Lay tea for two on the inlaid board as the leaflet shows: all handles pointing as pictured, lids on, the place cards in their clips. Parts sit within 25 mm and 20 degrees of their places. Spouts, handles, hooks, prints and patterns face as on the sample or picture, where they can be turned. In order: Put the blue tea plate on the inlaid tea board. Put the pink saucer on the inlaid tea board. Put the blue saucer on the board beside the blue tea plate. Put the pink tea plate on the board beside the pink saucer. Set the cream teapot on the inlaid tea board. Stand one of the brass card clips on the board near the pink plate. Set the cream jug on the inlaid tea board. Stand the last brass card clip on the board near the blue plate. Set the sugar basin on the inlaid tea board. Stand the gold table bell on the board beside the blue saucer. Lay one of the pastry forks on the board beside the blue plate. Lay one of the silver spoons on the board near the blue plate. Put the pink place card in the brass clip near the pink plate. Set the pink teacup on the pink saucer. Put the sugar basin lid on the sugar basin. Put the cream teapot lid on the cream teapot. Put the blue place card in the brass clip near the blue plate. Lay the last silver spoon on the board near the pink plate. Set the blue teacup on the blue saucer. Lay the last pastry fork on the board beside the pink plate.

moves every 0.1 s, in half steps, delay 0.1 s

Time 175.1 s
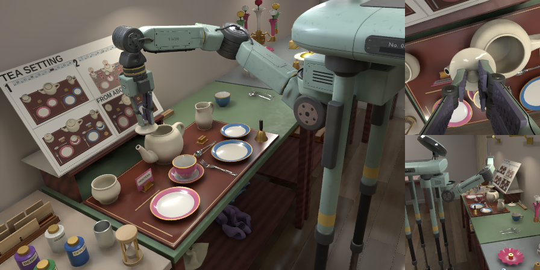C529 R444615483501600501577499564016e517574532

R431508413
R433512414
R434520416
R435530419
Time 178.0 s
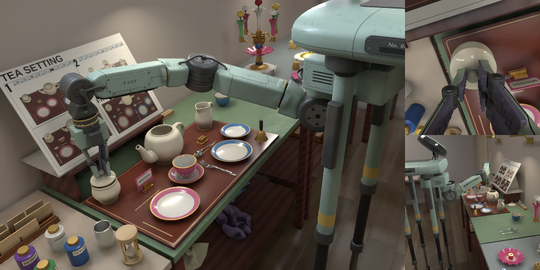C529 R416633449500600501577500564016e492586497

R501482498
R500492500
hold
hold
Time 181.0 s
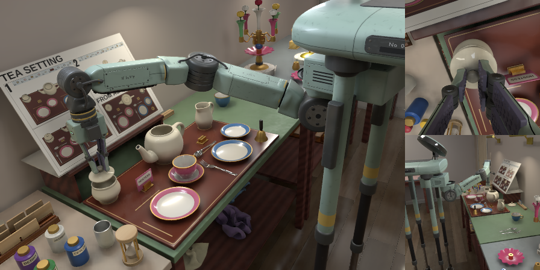C529 R416630449502600497577500564016e492585495

R499516502488500491500
R498512499491500495500
hold
R500502500
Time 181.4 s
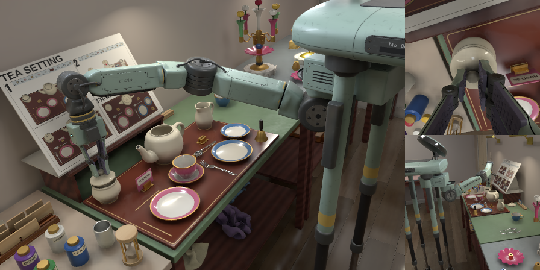C529 R416633449507599490577501564016e491588496

hold
hold
R499504502
R501508503
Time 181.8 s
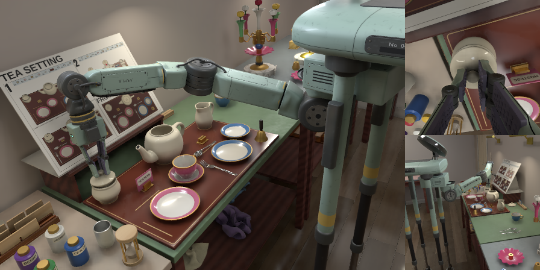C529 R416633449507599490577502564016e491589496

R501510503
R500510500
R500510500
R500510500
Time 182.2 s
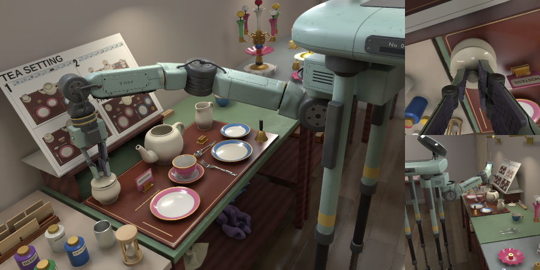C529 R416636449507599490577501564016e491589497

hold
hold
hold
R500508500499500497515
hold
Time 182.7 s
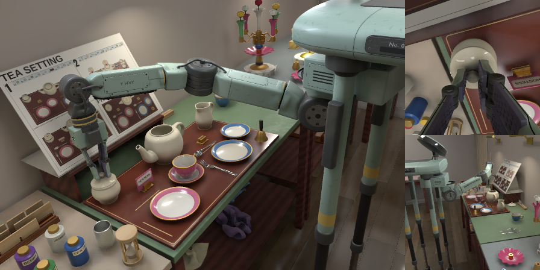C529 R416636449506599490577502564016e491590497

hold
R500500500
hold
hold
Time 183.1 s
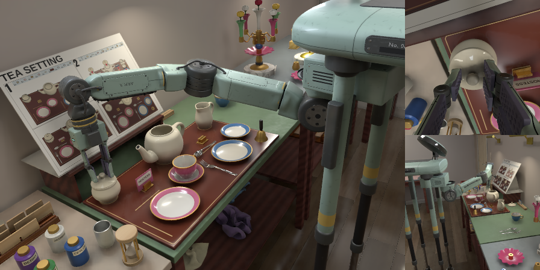C529 R416637449507599489577502564031e491590497

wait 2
R500488500
R501476503
R502454505500502500500
R506438511500504500500
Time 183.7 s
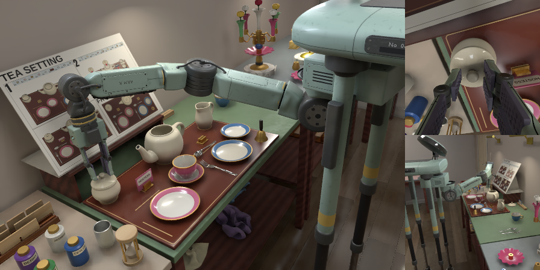C529 R416634449507599489577502564031e491589497

R521430528500510500500
R537436549499518497503
R551450567497524497500
R561466580497528497500
